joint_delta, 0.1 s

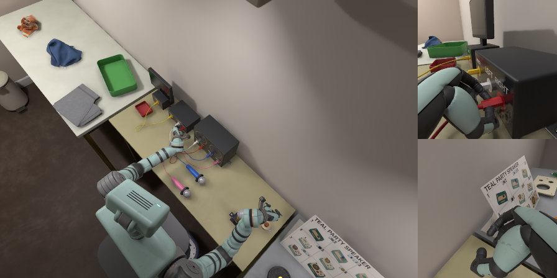R joints 35 13 8 121 40 -135 138, 531 -295 294, 66 30 -69, 26 -95 -17, 13, tips 14 21 90, 14 58 92, 5 36 63. L joints 23 24 -8 70 -18 -71 149, 576 454 32, 71 17 -68, 3 -98 -21, 2, tips 12 -27 90, 15 -46 93, 5 -38 52. Torso joints 303. Base. Camera 73 -238 1464, 36 31 -88, 73 -68 6

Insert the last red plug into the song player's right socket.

R501502499495499505500501t499500500i500501500m500500499 L516498496477497509503498t505479488i505521483m500500501 B500500500
